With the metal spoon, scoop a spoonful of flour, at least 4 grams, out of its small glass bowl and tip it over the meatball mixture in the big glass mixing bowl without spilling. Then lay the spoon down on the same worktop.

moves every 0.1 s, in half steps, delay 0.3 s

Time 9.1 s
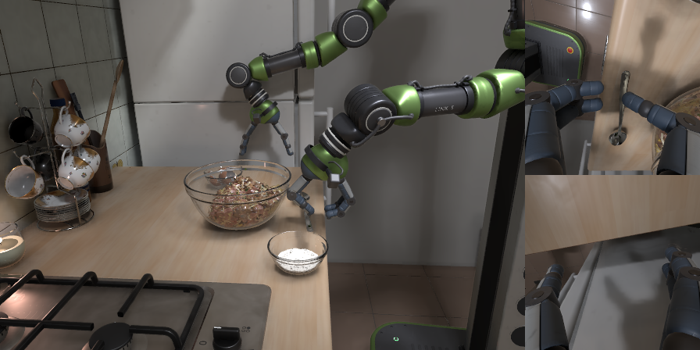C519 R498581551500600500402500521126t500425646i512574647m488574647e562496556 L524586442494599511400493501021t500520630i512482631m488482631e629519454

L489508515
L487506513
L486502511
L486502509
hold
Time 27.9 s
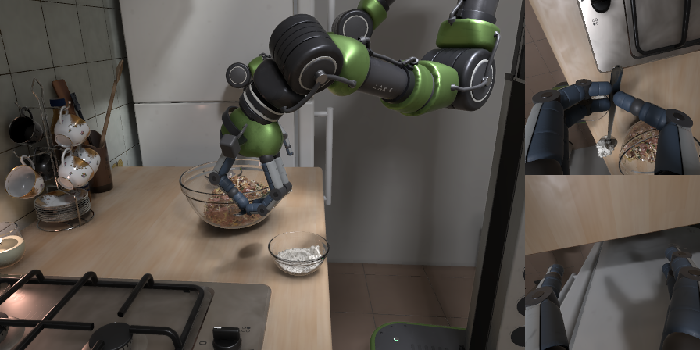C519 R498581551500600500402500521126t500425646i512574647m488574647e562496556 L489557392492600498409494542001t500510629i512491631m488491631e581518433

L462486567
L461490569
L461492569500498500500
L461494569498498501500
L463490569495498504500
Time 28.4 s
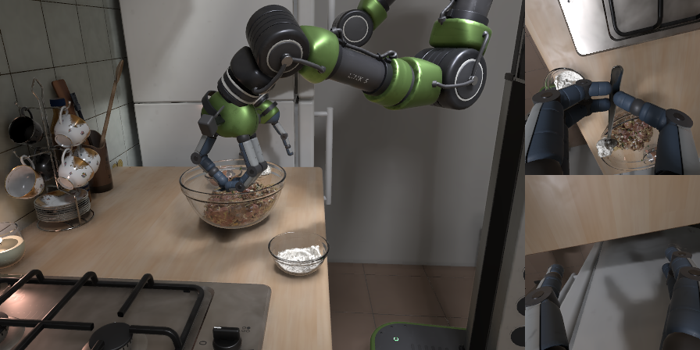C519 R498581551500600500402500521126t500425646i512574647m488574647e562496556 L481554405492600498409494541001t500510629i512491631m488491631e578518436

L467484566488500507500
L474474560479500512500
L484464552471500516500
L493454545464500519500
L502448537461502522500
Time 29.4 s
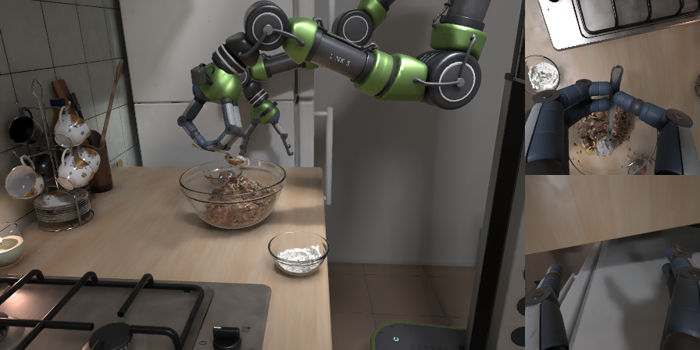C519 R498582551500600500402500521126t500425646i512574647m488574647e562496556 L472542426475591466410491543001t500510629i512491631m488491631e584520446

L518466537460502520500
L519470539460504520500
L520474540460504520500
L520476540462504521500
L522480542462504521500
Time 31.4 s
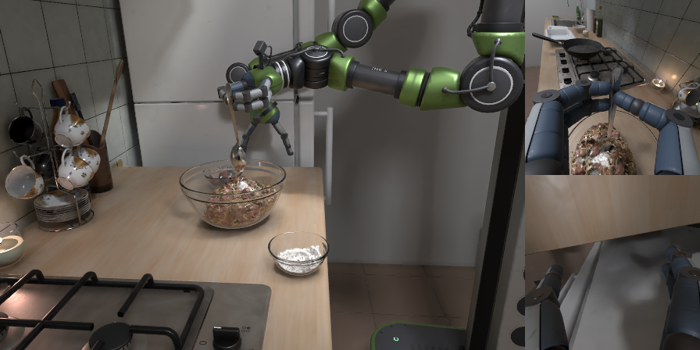C519 R498581551500600500402500521126t500425646i512574647m488574647e562496556 L482528449446524419417496555001t500510629i512491631m488491631e605523448

hold
hold
L508498494502500499500
L513496487507498496500
L519498482518494493500
L525498480530490489500
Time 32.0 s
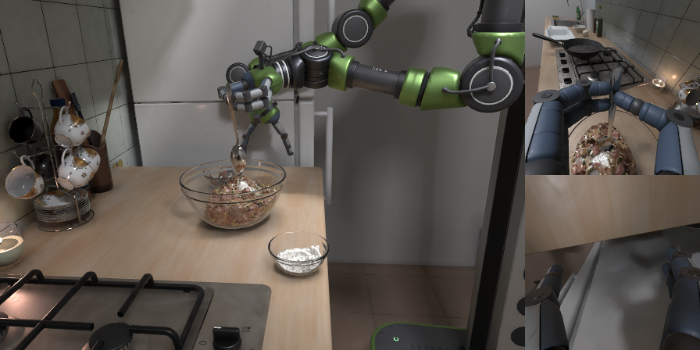C519 R498581551500600500402500521126t500425646i512574647m488574647e562496556 L482528449446524419417496555001t500510629i512491631m488491631e606523448

L529502479539488484500
L530506480546488480500
L532508482550486479500
L530510483552486481500
L530510483553484482500
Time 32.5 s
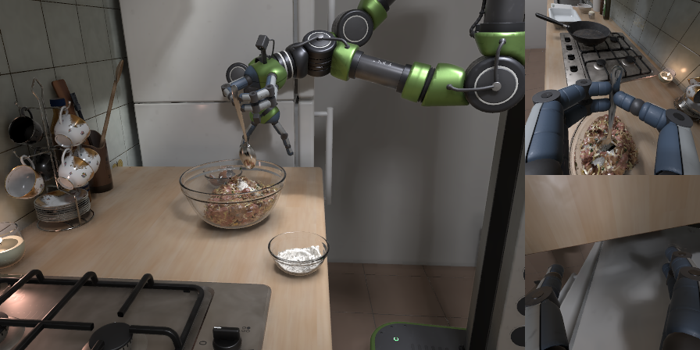C519 R498581551500600500402500521126t500425646i512574647m488574647e562496556 L487529445453544423413493549001t500510629i512491631m488491631e607523447

L530512483553484482500
L531512485553484482500
L531514485554486484500
L531516485554486484500
L530518483555486485500
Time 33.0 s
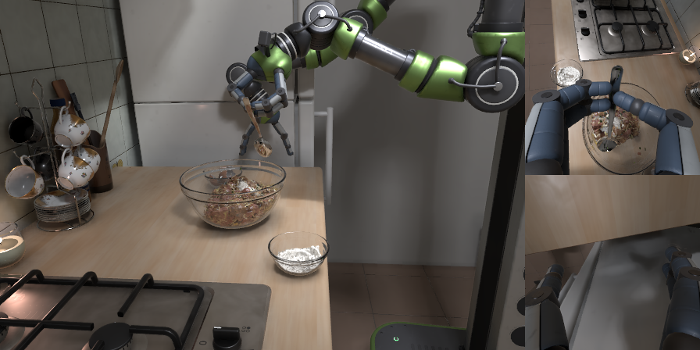C519 R498581551500600500402500521126t500425646i512574647m488574647e562496556 L493532442469575442407489536001t500510629i512491631m488491631e606523448

L530522483554486487500
L530524483555486488500
L533528483555486488500
L536532484555486488500
L539538481555486491500
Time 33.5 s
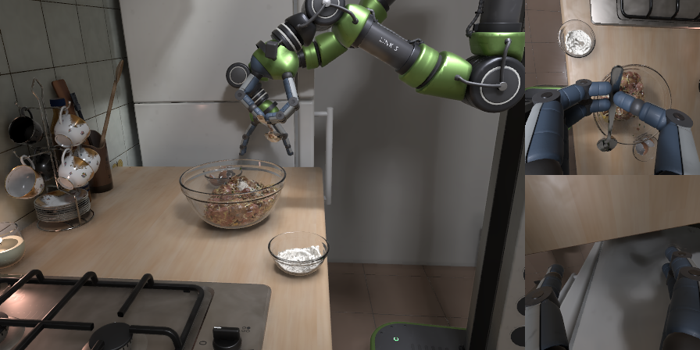C519 R498581551500600500402500521126t500425646i512574647m488574647e562496556 L499537439481594473403487522001t500510629i512491631m488491631e605523448

L543548480550486492500
L549564478542490494500
L552578478530492496500
L552594481
L544602482
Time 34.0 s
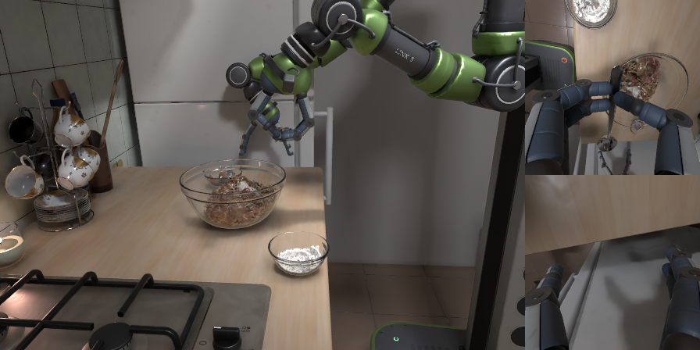C519 R498581551500600500402500521126t500425646i512574647m488574647e562496556 L507546436489599508401488508001t500510629i512491631m488491631e610522450

L533610486503500500500
L522614489
L511612491
L502602493
L496582495
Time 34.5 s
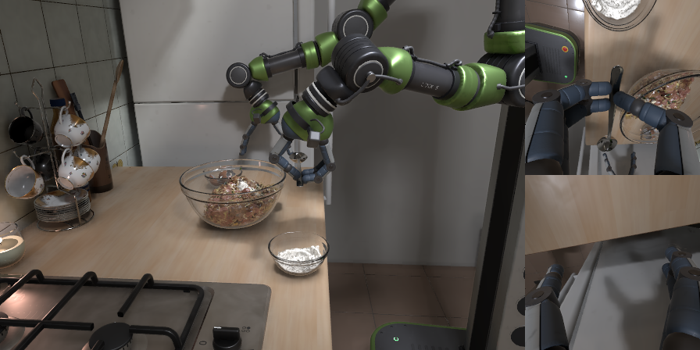C519 R498581551500600500402500521126t500425646i512574647m488574647e562496556 L514567432490598516401489505001t500510629i512491631m488491631e618521454

L494564499
L496546501
L497534500
L497524500
L498520501
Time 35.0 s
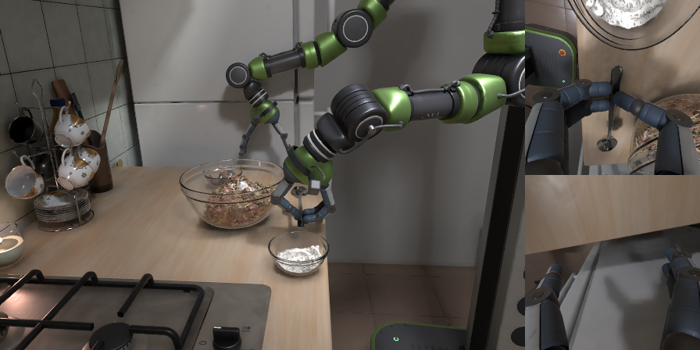C519 R498581551500600500402500521126t500425646i512574647m488574647e562496556 L514585431490598516401489505001t500510629i512491631m488491631e617522453

L498518501
L498516501
L498516501
L500514500
L500510500
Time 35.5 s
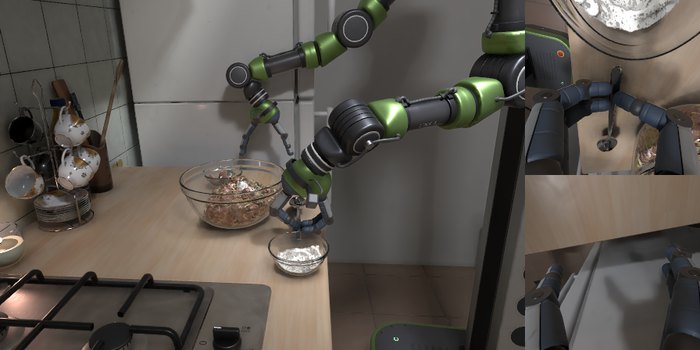C519 R498581551500600500402500521126t500425646i512574647m488574647e562496556 L513589431490598515401489505001t500510629i512491631m488491631e616522453

L503508500
hold
hold
hold
Lt500498498i500502498m500501498
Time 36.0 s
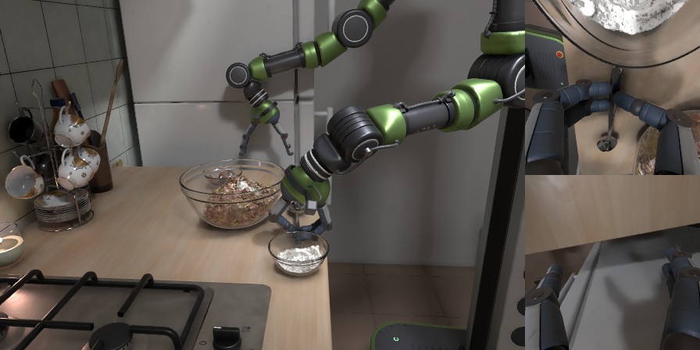C519 R498581551500600500402500521126t500425646i512574647m488574647e562496556 L513592431490598516401489505001t500510629i512491631m488491631e615522453

Lt500503499i500497499m500496499
Lt500509500i500491500m500491500
Lt500511501i500490500m500490500
Li500491501
Li500493501m500496500
Li500494501
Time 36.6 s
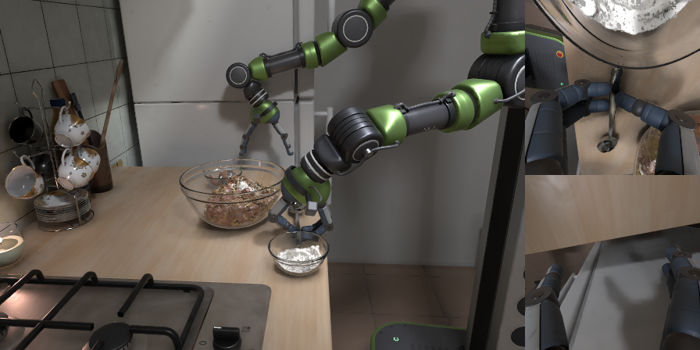C519 R498581551500600500402500521126t500425646i512574647m488574647e562496556 L513592431490598516401489505011t500515629i512487630m488486631e615522453

hold
hold
hold
Li500498502
hold
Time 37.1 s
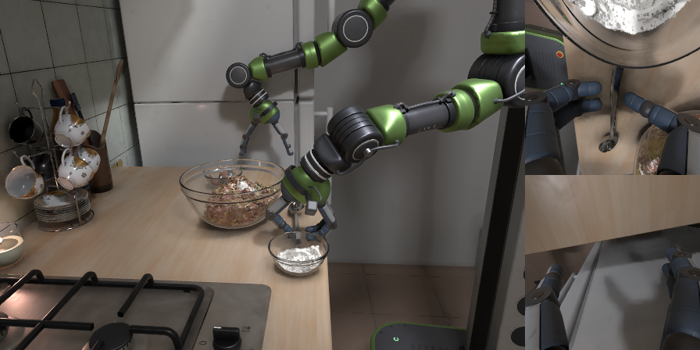C519 R498581551500600500402500521126t500425646i512574647m488574647e562496556 L513592431490598515401489505024t500521630i512479630m488481631e615522453

L501498502i500499502
hold
L501496502
L503490500
L503482500i500500501
L504470499i500501500
L507450496i500502499
L514428491
L519406485t500508500i500493499m500491500
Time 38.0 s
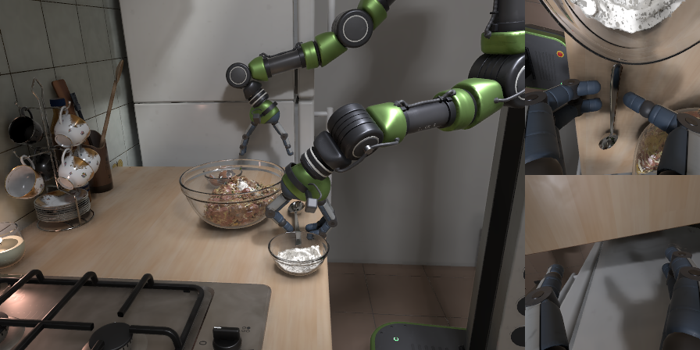C519 R498581551500600500402500521126t500425646i512574647m488574647e562496556 L513590431490598516401489505024t500521630i512479632m488481631e616522453

L523388478t500517506i500484506m500483506
L524378470t500516508i500485507m500483508
L522374464i500489506m500489506
L518376459t500504502
L514382457
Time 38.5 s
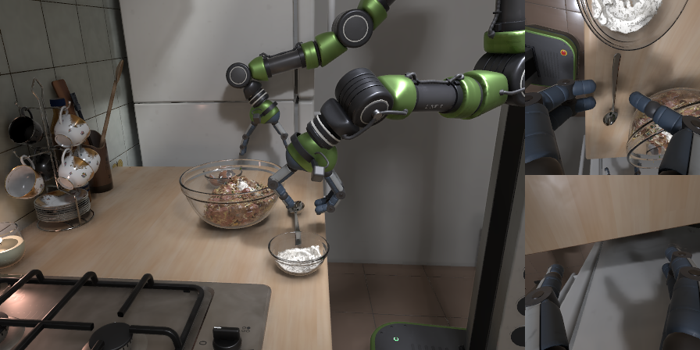C519 R498581551500600500402500521126t500425646i512574647m488574647e562496556 L516571428489598515401488505051t500535635i512467636m488467636e618521455

L513400459
L509424467
L507452476
hold
hold
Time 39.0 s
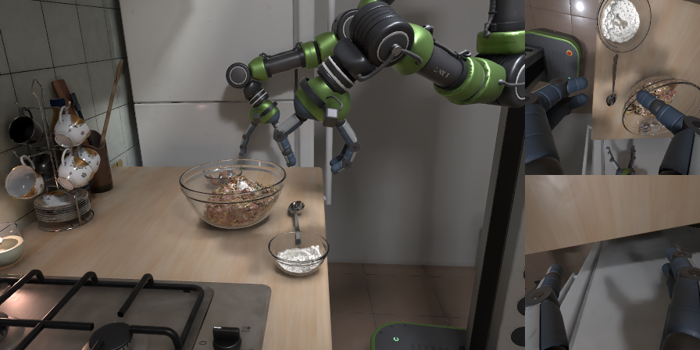C519 R498581551500600500402500521126t500425646i512574647m488574647e562496556 L519549420489598516401488505059t500539637i512462638m488462638e613522453

L503496500
hold
hold
hold
hold
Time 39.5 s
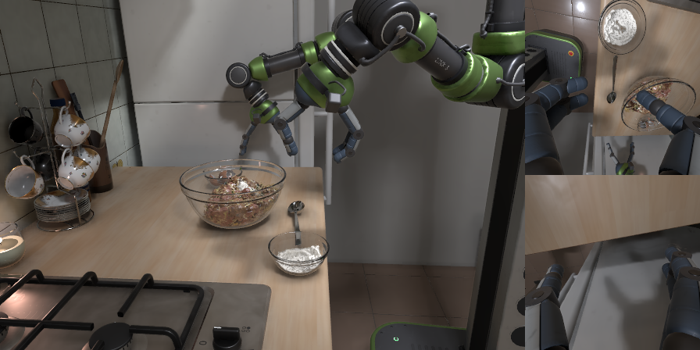C519 R498581551500600500402500521126t500425646i512574647m488574647e562496556 L519546418490598516401489505059t500539637i512462638m488462638e611522452

hold
hold
hold
hold
hold
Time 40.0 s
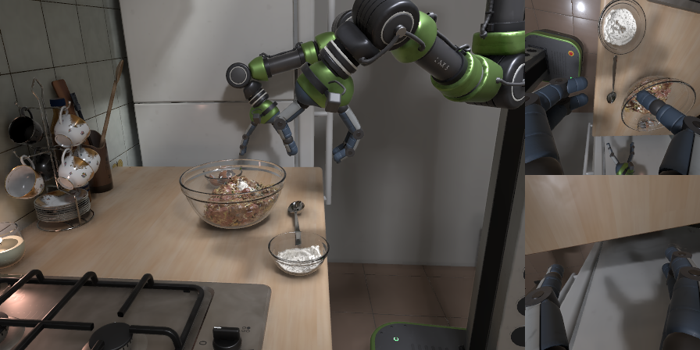C519 R498581551500600500402500521126t500425646i512574647m488574647e562496556 L519546418490598516401489505059t500539637i512462638m488462638e611522452

done
